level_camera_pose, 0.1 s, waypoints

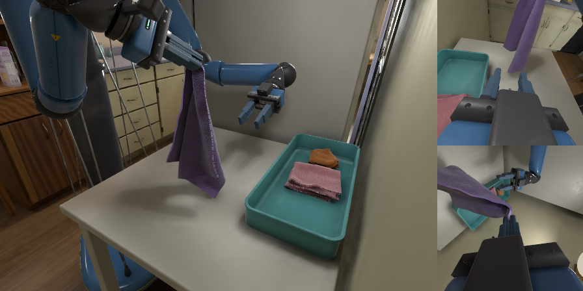R -48 64 484, 72 50 48, 15 -79 60, 3. L 87 239 624, -54 41 -73, -80 0 60, 40. Base. Camera 1218, 0 45 89, 100 0 0
R488516371572550548515421560003 L522560406446541427420500560040 B500500500

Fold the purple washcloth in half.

R488516371572550548515421560002
